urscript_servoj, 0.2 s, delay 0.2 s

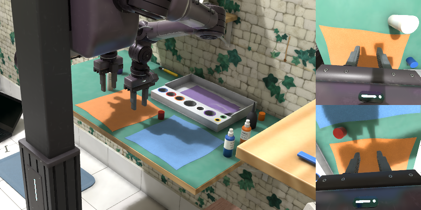R joints 66 -1 -110 84 -68 -22 89, 318 69 59, 1 0 -100, -100 6 -1, 40. L joints -23 -5 11 114 -17 -90 -89, 327 258 59, 0 -1 -100, 100 -6 0, 40. Torso joints 890. Base. Camera -694 -990 852, 64 61 -48, 71 -71 5
servoj([1.1578, -0.0222, -1.9210, 1.4678, -1.1896, -0.3837, 1.5478]) # right
rq_move(162) # right
servoj([-0.3991, -0.0916, 0.2005, 1.9832, -0.3025, -1.5723, -1.5480]) # left
rq_move(162) # left
set_torso([0.890])
set_base([0.000, 0.000, 0.0000])

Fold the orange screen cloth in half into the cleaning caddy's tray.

servoj([1.0829, -0.0600, -1.9729, 1.3485, -1.1033, -0.4009, 1.4715]) # right
servoj([-0.4061, -0.0386, 0.1772, 1.8697, -0.2935, -1.4569, -1.5156]) # left
